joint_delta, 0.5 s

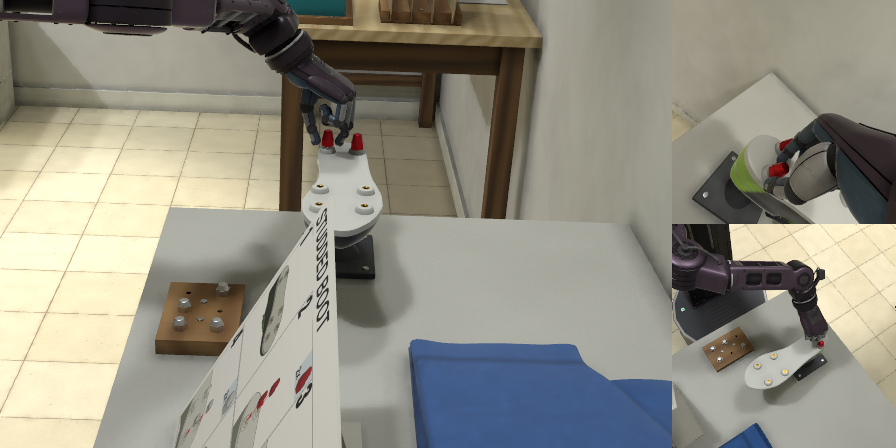R joints 93 11 -107 81 -123 65 -98, 594 43 970, 0 0 -100, 100 1 0, 9, tips 14 24 105, 13 54 105, 5 37 60, -8 33 54, -18 33 48. Torso joints 699. Base. Camera 583 -1344 1499, 2 90 -43, 100 0 4

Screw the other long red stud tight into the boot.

R499499500498500499499491t492511499i508489498m500500500r500500500l500500500 B500500500
